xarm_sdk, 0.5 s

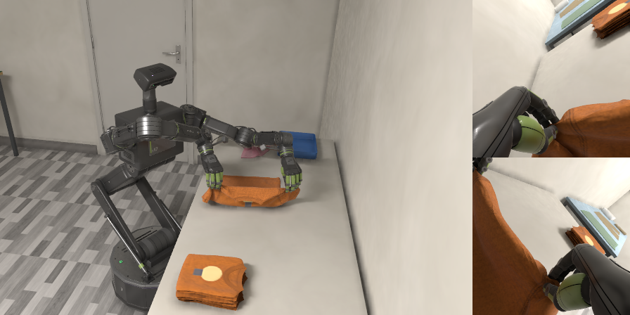R 454 7 898, 14 -6 -99, 92 -37 15, 0, tips 16 45 122, 16 59 126, 4 55 125, -12 52 122, -27 53 109. L 690 201 896, 17 -13 -98, -79 58 -22, 0, tips 13 -46 121, 21 -58 125, 4 -56 125, -13 -51 122, -27 -53 109. Base. Camera 1458 -1079 1827, -56 68 -47, 75 65 4
right.set_servo_cartesian([454.4, 6.9, 897.6, 171.5, 0.1, 67.9])
right.set_gripper_position(0)
right.move_thumb(15.7, 44.5, 122.2)
right.move_index(16.2, 59.3, 125.7)
right.move_middle(4.4, 55.3, 124.6)
right.move_ring(-12.4, 51.5, 121.8)
right.move_little(-27.2, 53.0, 109.1)
left.set_servo_cartesian([689.7, 201.4, 896.5, -167.3, -0.1, -126.4])
left.set_gripper_position(0)
left.move_thumb(13.1, -46.0, 121.2)
left.move_index(21.2, -57.6, 125.4)
left.move_middle(3.7, -56.3, 124.9)
left.move_ring(-12.6, -50.9, 121.7)
left.move_little(-27.2, -52.7, 109.2)
base.move(0.0, 0.0, 0.0)

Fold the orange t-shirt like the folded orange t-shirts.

right.set_servo_cartesian([459.2, -0.1, 894.4, 172.0, -0.2, 67.9])
right.move_thumb(20.2, 72.7, 106.2)
right.move_index(19.6, 38.1, 117.2)
right.move_middle(4.9, 47.1, 120.8)
right.move_ring(-12.4, 52.3, 121.8)
left.set_servo_cartesian([694.9, 194.6, 893.7, -167.9, 0.0, -126.5])
left.set_gripper_position(3)
left.move_thumb(19.5, -71.0, 106.9)
left.move_index(19.6, -37.2, 116.3)
left.move_middle(4.8, -47.5, 120.4)
left.move_ring(-12.6, -51.7, 121.7)
base.move(52.8, -62.6, 0.0)
